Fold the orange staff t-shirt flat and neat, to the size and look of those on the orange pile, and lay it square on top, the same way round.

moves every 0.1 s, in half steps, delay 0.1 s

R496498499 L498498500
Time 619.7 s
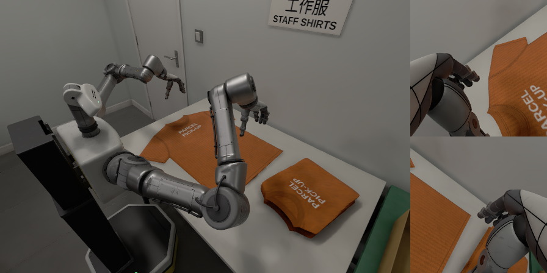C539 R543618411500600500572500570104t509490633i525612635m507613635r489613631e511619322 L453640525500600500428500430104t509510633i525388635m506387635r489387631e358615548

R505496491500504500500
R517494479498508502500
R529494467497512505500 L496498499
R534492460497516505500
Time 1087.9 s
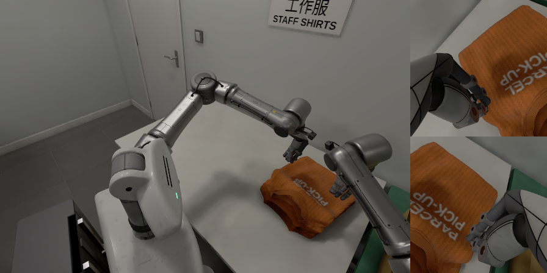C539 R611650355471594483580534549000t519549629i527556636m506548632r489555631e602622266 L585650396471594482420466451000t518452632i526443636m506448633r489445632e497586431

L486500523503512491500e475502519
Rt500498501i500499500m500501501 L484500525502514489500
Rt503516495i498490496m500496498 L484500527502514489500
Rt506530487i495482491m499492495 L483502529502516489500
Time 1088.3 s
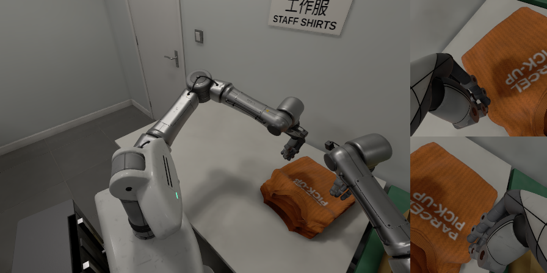C539 R611650355471594483580534549000t517540631i526556636m506553635r489555631e602622266 L583650401475596486414471457000t518453632i526443636m505447635r489445632e492586435

Rt507531485i495481490m499491495 L483502531502516487500m501500500
Rt504520491i496487494m499494497 L483504531502518487500
Rt502509496i497490496m500499500 L483506531502518487500
Rt500500499i499494498m501503502 L483508533504520485500
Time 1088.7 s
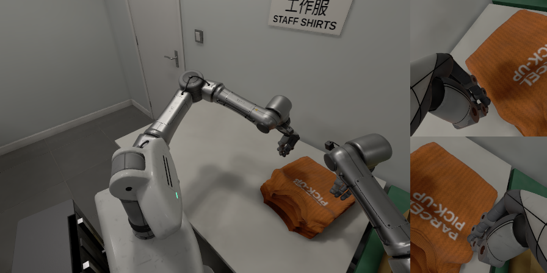C539 R611650355471594483580534549000t519550629i526556636m505548632r489555631e602622266 L581651407482598490408480467000t518453632i526443636m506447635r489445632e483589440

Rt498491501i498500500m501505502 L483510533504520485500
Rt498490502i499500501m501505502 L483510533504522485500
L487510531504522485500
L489512528503522483500
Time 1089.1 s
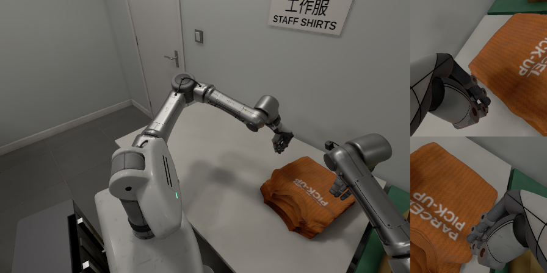C539 R611650355471594483580534549000t518545629i526556636m506550633r489555631e602622266 L578653415491599495402490481000t518453632i526443636m506447635r489445632e474593446

Rt501508498i499494498m500498499 L492514526503524483500
Rt505524491i497487494m499493497 L494516525503524483500
Rt507534483i495481489m499490494 L499516520503524483500e476522512
Rt505526487i495485492m499493496 L503516516501524482500e481520509
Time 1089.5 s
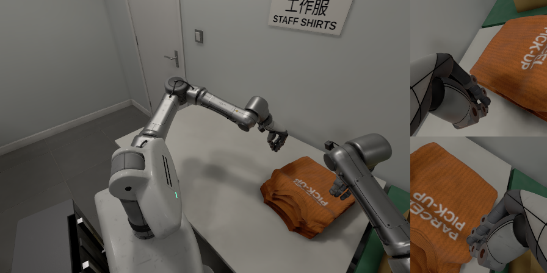C539 R611650355471594483580534549000t518545630i526552635m507552634r489555631e602622266 L577657421502600498400502498000t518453632i526443636m506447635r489445632e466598450

Rt503515493i496489495m499497498 L506516513499524482500t500499500
Rt501505497i499492497m499500500 L506520511495524483500
Rt499497500i500496499m500502501 L508522511491524481500
Rt498490502i499501501m500504502 L508526511491524481500
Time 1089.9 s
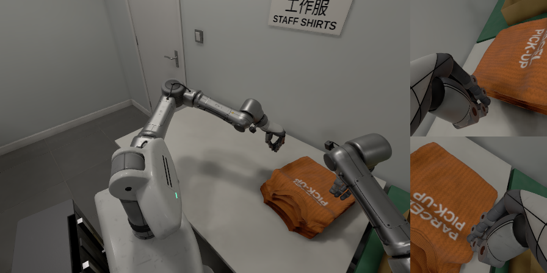C539 R611650355471594483580534549000t519550629i527555636m506550633r489555631e602622266 L579660424514599497402514515000t518453632i526443636m506446635r489445632e462602452

L506526511493524481500
Rm500503501 L506528511493522483500
Rt501507498i499494498m500498499 L506530511493522483500
Rt505523491i497486493m500493496 L508530511493522485500
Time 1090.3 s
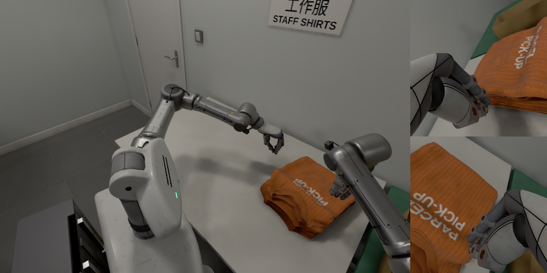C539 R611650355471594483580534549000t517540631i526556636m506554635r489555631e602622266 L581666426525596488409528530000t518453632i526443636m506446635r489445632e460608453

Rt507534483i495479489m500490494 L508532509493520485500
Rt505525488i495485492m500493496 L507532507493520485500
Rt503514493i496489495m499497498 L505530507495520485500
Rt501505497i500492497m498500500 L503528508495520485500
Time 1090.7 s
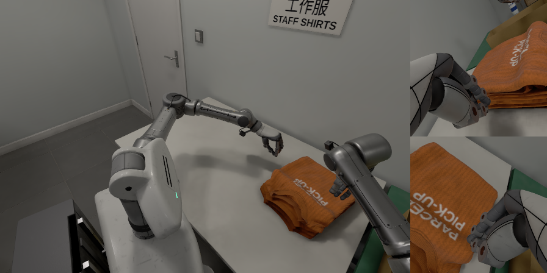C539 R611650355471594483580534549000t519550629i524555636m507550633r489555631e602622266 L583673428533592479418539541000t518453632i526443636m506446635r489445632e460621454

Rt499497500i501496499m499502501 L503528508494518487500
Rt498490503i499501501m500504503 L505528505494516489500
Rt498491502m501503502 L507526505496514489500
L505524505496514490500
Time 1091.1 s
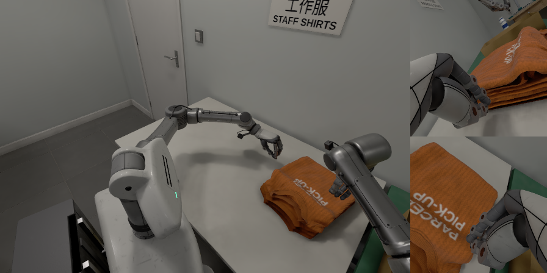C539 R611650355471594483580534549000t518546629i527555636m506551633r489555631e602622266 L584679430538588470428548549000t518453632i526443636m506446635r489445632e462636454

Rt501507498i499494498m500498499 L503522504496512490500
Rt505523491i496486493m499494496 L502518502497510492500
Rt507534483i495480489m499490494
Rt505525488i496485492m500493496 L500500500
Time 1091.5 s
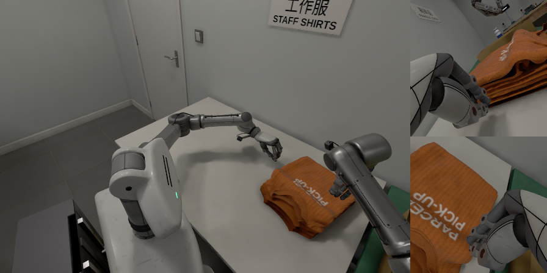C539 R611650355471594483580534549000t518545630i526553635m506552634r489555631e602622266 L585683431541584465435554554000t518453632i526443636m506446635r489445632e465646452

Rt503514494i497488495m500497499
Rt501504498i502490497m501502502
Rt499496500i506495499m500504502
Rt498490502i502499500m500506502
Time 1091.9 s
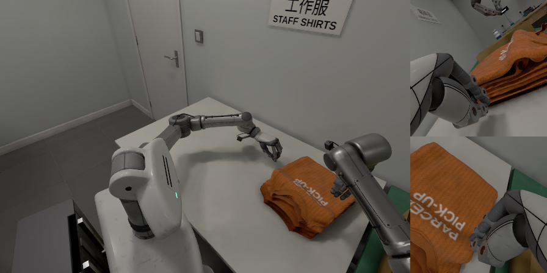C539 R611650355471594483580534549000t519550629i524557636m506548632r489555631e602622266 L586684431541584464436555554000t518453632i526443636m506446635r489445632e465646451

Rm500505502 L499498496e508496499
hold
Rt500498501i499499500m500501501 L499496496
Rt503516495i497490496m500496498
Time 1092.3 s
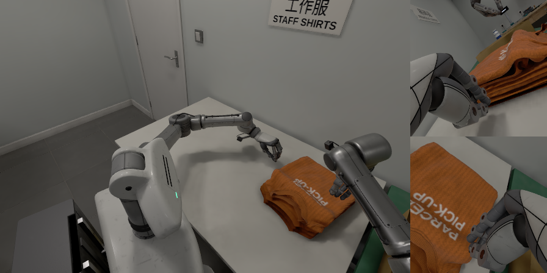C539 R611650355471594483580534549000t517541631i526556636m506553634r489555631e602622266 L586684431541584464436555554000t518453632i526443636m506446635r489445632e465645451

Rt506530486i495481490m500491495
Rt507531484i495481490m499491495
Rt504520490i497486493m499494497 L494496499502502502500
Rt502510495i499489496m500498499 L486496502505504503500
